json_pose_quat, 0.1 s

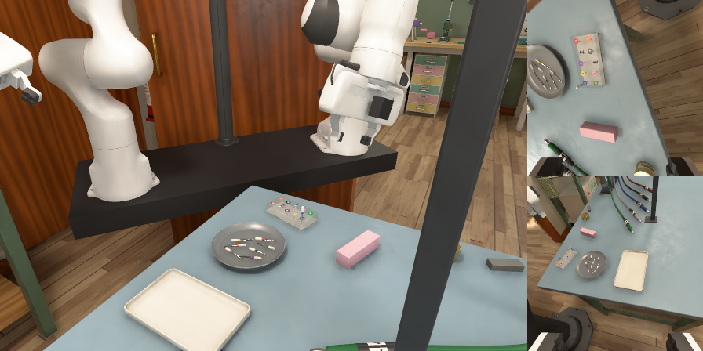R 458 -466 281, 41 70 -59, 76 -61 -19, 80. L 467 74 165, 11 -31 -94, -23 92 -33, 80. Camera 988 -319 404, -83 33 -45, 38 93 -1
{"right": {"position": [0.458, -0.466, 0.281], "rotation": [0.271, -0.821, -0.345, -0.365], "gripper": 0.080}, "left": {"position": [0.467, 0.074, 0.165], "rotation": [0.037, -0.126, 0.978, -0.162], "gripper": 0.080}}

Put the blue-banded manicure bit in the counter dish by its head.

{"right": {"position": [0.458, -0.467, 0.281], "rotation": [0.272, -0.821, -0.345, -0.365]}, "left": {"position": [0.471, 0.025, 0.134], "rotation": [0.124, 0.093, 0.982, -0.111]}}
